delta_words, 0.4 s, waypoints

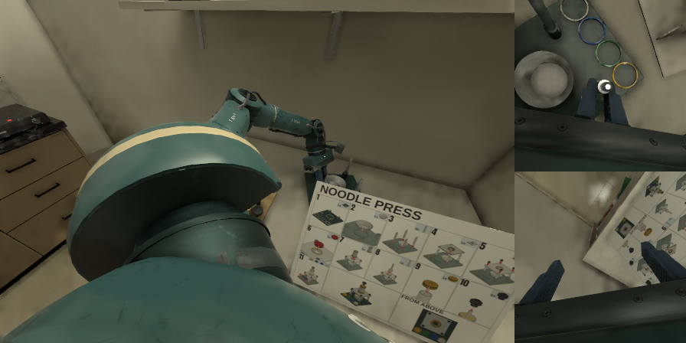R 382 229 -16, 0 100 0, -40 0 92, 110. L 250 503 499, 29 87 -41, -81 -1 -59, 12. Base. Head 66 42. Camera 590, 0 66 75, 100 0 0

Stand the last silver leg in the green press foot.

R down 1 L left 1 down 11 near 1 tipaway 0 close 12 B500500500
